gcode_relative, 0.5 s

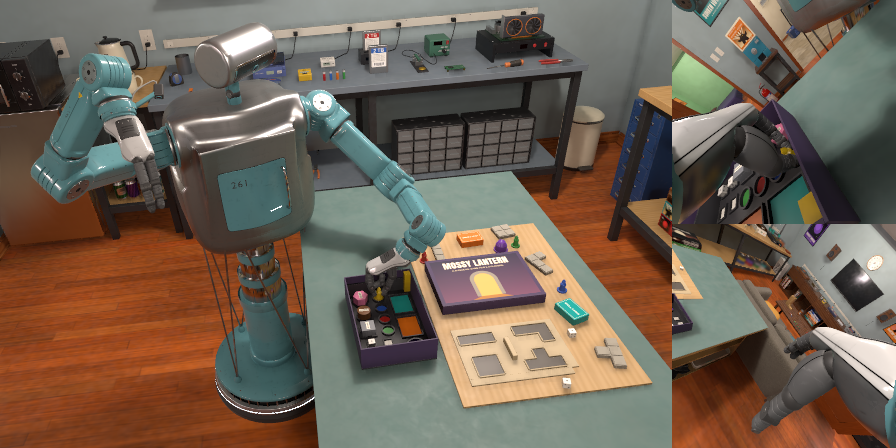R 489 -287 474, 0 0 -100, 100 0 0, 96, tips 15 -12 123, 21 106 124, 4 106 125. L 506 187 28, 0 -9 -100, 31 95 -8, 1, tips 15 -35 124, 16 -58 125, 7 -44 64. Base. Camera 1437 -329 958, -76 33 -56, 44 90 -6

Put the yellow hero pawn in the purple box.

T2 G91 G1 X0.7 Y-2.2 Z-0.6 A4.8 B0.8 C0.1 S0.0
